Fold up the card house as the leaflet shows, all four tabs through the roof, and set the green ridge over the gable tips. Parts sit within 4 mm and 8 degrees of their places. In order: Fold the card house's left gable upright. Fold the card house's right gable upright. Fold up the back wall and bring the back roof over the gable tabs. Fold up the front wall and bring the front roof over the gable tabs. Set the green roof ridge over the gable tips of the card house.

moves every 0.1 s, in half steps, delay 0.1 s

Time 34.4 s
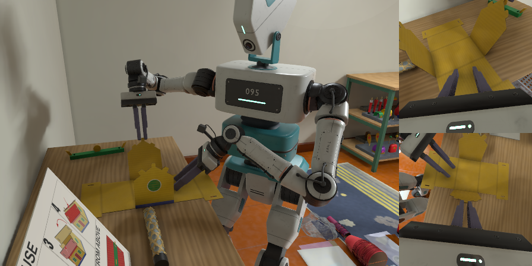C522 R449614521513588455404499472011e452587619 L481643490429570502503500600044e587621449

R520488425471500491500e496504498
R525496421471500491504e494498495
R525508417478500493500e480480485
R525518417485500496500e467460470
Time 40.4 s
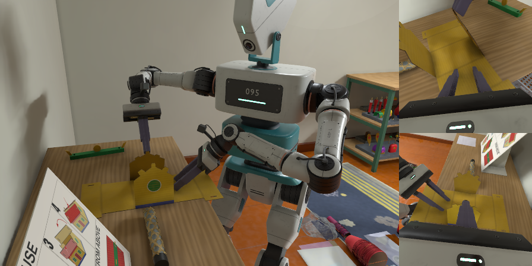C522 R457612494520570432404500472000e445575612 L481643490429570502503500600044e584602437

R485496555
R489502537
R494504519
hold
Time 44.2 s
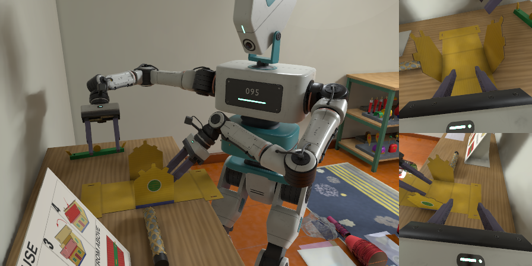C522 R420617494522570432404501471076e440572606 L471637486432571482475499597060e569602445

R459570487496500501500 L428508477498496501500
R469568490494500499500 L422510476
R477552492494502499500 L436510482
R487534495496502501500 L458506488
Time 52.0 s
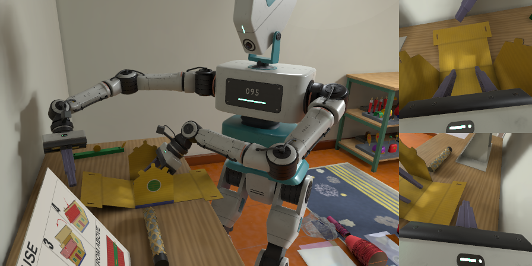C522 R404632463533568435412498452000e429571566 L450643479432570480471500596060e559601453

R495544479499498496500
R496520491
hold
hold
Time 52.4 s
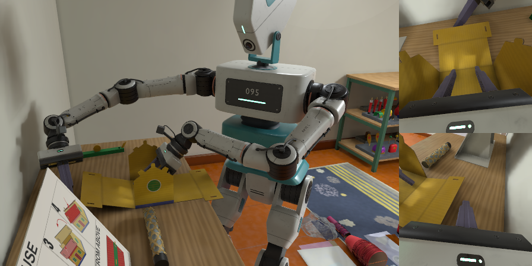C522 R403640459537566435413500451000e430578555 L450643479432570480471500596060e559601453

hold
hold
hold
R497500500500498500500
hold
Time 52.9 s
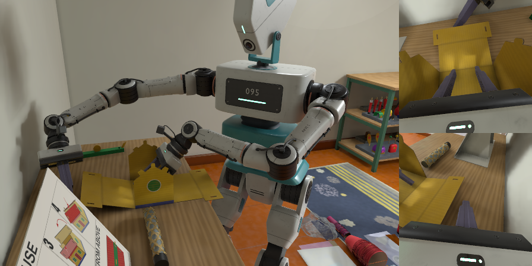C522 R403640459537567435413500451000e430577555 L450643479432570480471500596060e559601453

hold
hold
R504502502
R511502505
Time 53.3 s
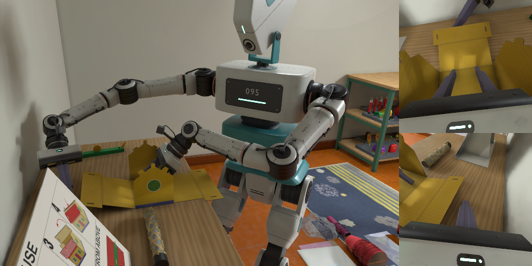C522 R403640459537566435413500450000e430578554 L450643479432570480471500596060e559601453

R517500507500502500500
R523498508
R524494510
R521488509
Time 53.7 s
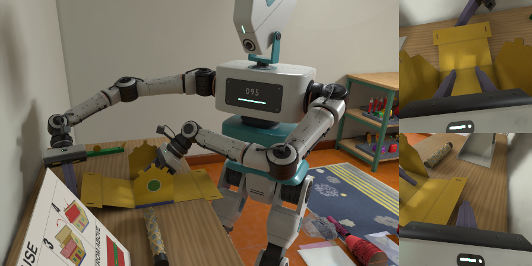C522 R407640461536567435413500451000e429576560 L450643479432570480471500596060e559601453

R517476507e500478527
R516464508503502500500
R520456511
R525450514503502500500
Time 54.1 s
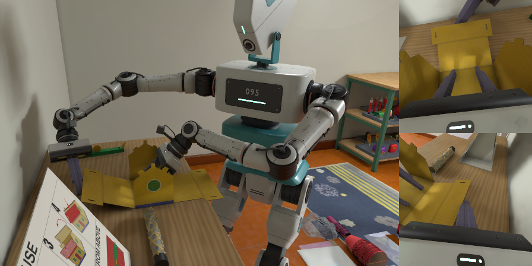C522 R411634462535567435412499452000e429572566 L450643479432570480471500596060e559601453

R530446518
R535444522503504500500
R541448523503506500500
R544452525501508502500
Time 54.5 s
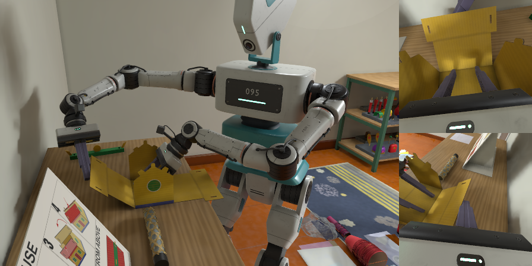C522 R417623466533569435411500454000e430567576 L450643479432570480472500596060e559601453

R551456528503510500500
R555462530502510499500
R558468530502510499500
R555476530502512499500
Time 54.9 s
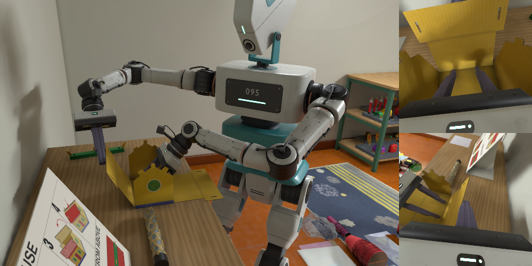C522 R428613472527570434408499461000e432566588 L450643479432570480472500596060e559601453

R542484522502510499500
R528492515
R515496507499500498500
R504500502499500498500
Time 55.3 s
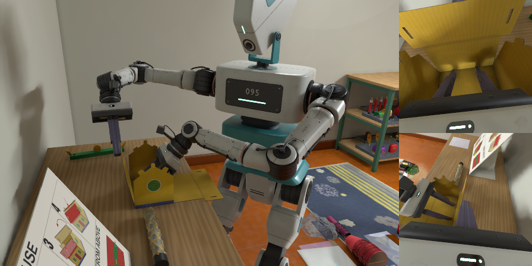C522 R438609477522571433405500468000e435568596 L450643479432570480472500596060e559601453

R500500500
hold
hold
R507500503
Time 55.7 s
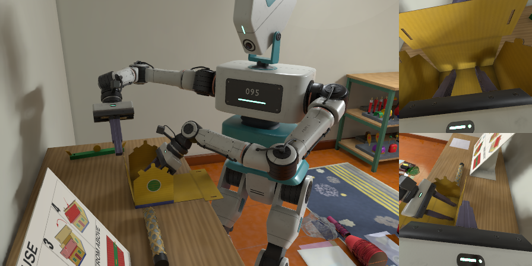C522 R438609478523570433405500468000e435568597 L450643479432570480472500596060e559601453

R515500507500502500500
R522500514500504500500
R528498519500504500500
R533500519500504500500 L500506500
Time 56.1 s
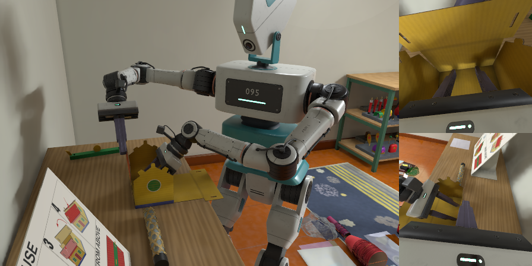C522 R442608480521570432405500470000e436569599 L450643479432570480472500596060e559601453

R534502517500504500500 L500508500
R534508513502502499500
R532512511 L500510497
R526516509
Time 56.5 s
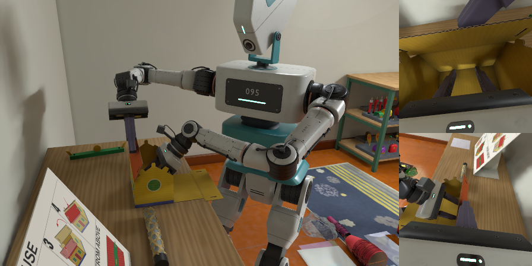C522 R449609483519570431404499473000e439570604 L450642480432570480472500596060e559601453

R519518506
R512518504
R507516503
R503514500
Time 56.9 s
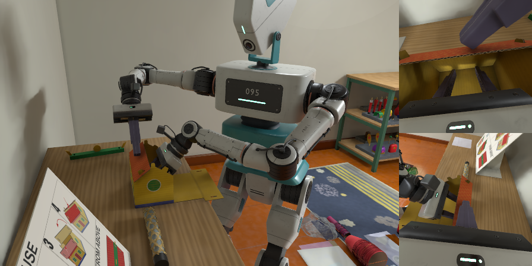C522 R451612484519570431404499473000e439571605 L450643480432570480472500596060e559602453

R501516502
hold
hold
R500514500
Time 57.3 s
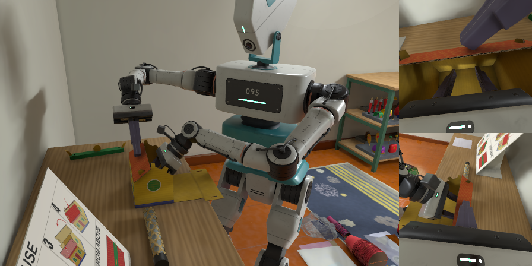C522 R452612484519569431404499472000e440571605 L450643480432570480472500596060e559602453

hold
R500514500
hold
R501516502503500500500
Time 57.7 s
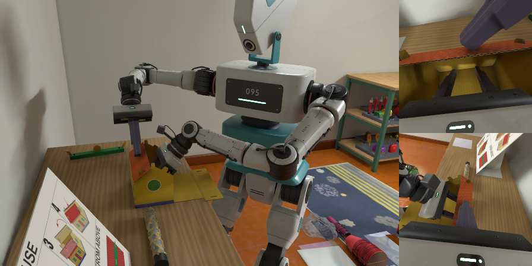C522 R452612484520569431404500472000e440571605 L450643480432570480472500596060e559602453

R501516504503502500500
R501518504
hold
hold
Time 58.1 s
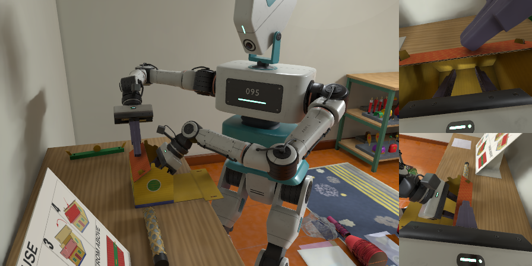C522 R452612484518569430404499474000e440571606 L450643480432570480472500596060e559602453

R501514504 L499504496
R501512504 L501500494502498499492
R501508504 L505490497
R501504504 L514482502500500500476
L538480512500502500500
